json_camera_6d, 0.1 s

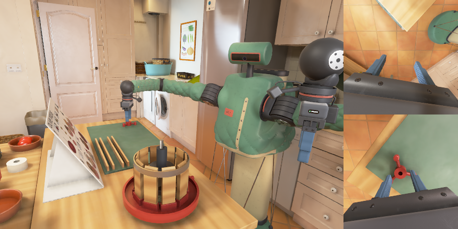R -286 26 1393, -2 96 28, -6 28 -96, 50. L 315 84 504, -2 96 28, 53 -23 82, 76. Base. Camera 476, 2 -96 -28
{"right": {"position": [-0.286, 0.026, 1.393], "rotation": [0.998, 0.039, -0.053, -0.062, 0.282, -0.957], "gripper": 0.050}, "left": {"position": [0.315, 0.084, 0.504], "rotation": [-0.851, -0.164, 0.499, 0.525, -0.226, 0.820], "gripper": 0.076}, "base": [0.000, 0.000, 0.000]}

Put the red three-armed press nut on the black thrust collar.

{"right": {"position": [-0.287, 0.028, 1.394], "rotation": [0.998, 0.039, -0.053, -0.062, 0.282, -0.957], "gripper": 0.050}, "left": {"position": [0.315, 0.084, 0.504], "rotation": [-0.851, -0.164, 0.499, 0.525, -0.226, 0.820], "gripper": 0.076}, "base": [0.000, 0.000, 0.000]}
